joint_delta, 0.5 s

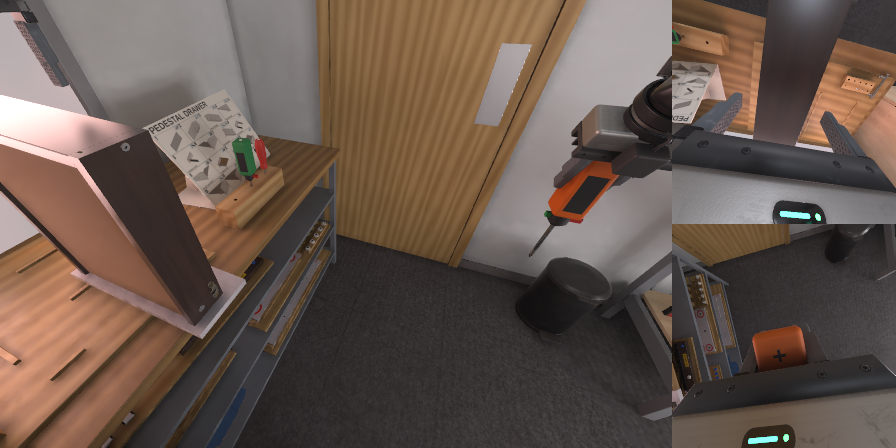R joints 77 81 -55 114 75 -96 54, 427 -423 324, 38 -19 -90, -44 -90 0, 42. L joints 129 35 -120 45 -66 107 67, 528 378 454, 2 3 -100, -89 46 0, 110. Torso joints 479. Base. Camera 124 -9 540, 75 -8 -66, -10 -99 0

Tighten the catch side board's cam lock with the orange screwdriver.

R495476493522469500475490 L495530499559496472532500 B500500500
